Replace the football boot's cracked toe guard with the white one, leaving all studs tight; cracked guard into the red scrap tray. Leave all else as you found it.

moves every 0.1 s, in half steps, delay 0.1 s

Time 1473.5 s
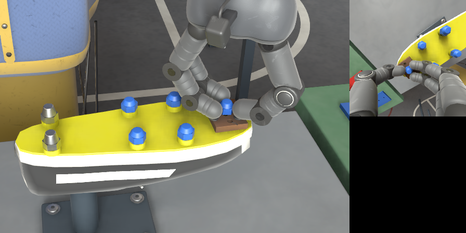C538 R521597381500600500410500544007t500484659i515512661m485515660e417463396

Rt500498500i500500499m500495500
Rm500495500
Rt500501499i500499499m500499499
R500498503500498500500t500503499i500497499m500499499
R500498503500496500500t500504498i500496498m500498498
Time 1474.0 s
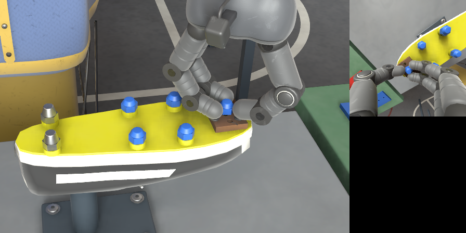C538 R521597381500600500410500544005t500484659i515512660m485511660e417463396

Rt500502499i500499499m500500499
Rt500497500i500505500m500505500
Rt500494500i500509500m500509500
Rt500494500i500509500m500509500
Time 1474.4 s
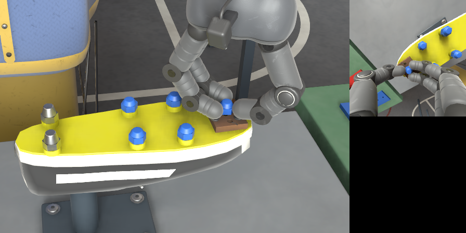C538 R521597381500600500410500543008t500483658i515513660m485513660e417463396

hold
hold
R500498500
hold
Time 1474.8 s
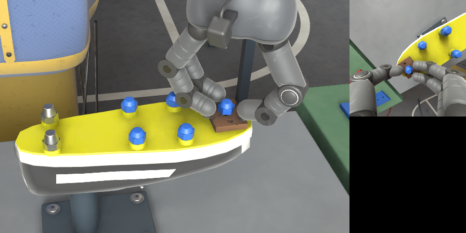C538 R521597381500600500410500543021t500478658i515521660m485521660e417463396

hold
hold
R499498502500502500500
R499498502500504500500t500505500i500496500m500496500
Rt500506500i500495500m500495500
